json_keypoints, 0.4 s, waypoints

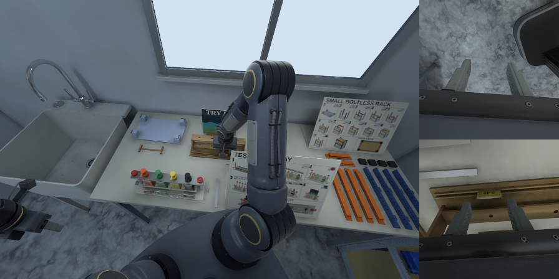R 441 -301 86, 14 -9 -99, 52 86 -1, 55. L 347 402 212, 0 0 -100, -50 -86 0, 55. Base. Head -25 52. Camera 41 -31 799, 56 -26 -79, -42 -91 0
{"right": {"points": [424.2, -290.3, 204.0, 422.0, -333.6, 85.9, 460.8, -269.3, 85.5]}, "left": {"points": [347.9, 401.6, 332.2, 328.5, 369.1, 212.3, 366.4, 434.0, 212.1]}, "base": [0.0, 0.0, 0.000], "head": [-0.435, 0.909]}

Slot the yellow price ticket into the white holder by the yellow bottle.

{"right": {"points": [432.2, -297.2, 155.4, 431.1, -340.0, 37.2, 469.8, -275.6, 37.4]}, "left": {"points": [348.2, 401.7, 332.2, 328.7, 369.1, 212.3, 366.6, 434.0, 212.1]}, "base": [0.0, 0.1, 0.000], "head": [-0.433, 0.909]}
